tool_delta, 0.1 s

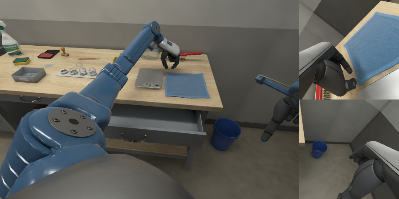R 456 459 373, 0 100 0, 79 0 62, 136, tips 21 -15 175, 30 148 177, 6 149 178, -18 150 173, -40 147 146. L 137 561 965, 2 98 17, -100 1 8, 7, tips 22 -45 175, 23 -85 176, 9 -62 103, -14 -57 92, -31 -56 83. Camera 1498, 0 67 75, 100 0 0

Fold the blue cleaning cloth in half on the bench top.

R500501501500500500500 L500499501500500500511t500506502i498490502m500500502r499500502l500500502
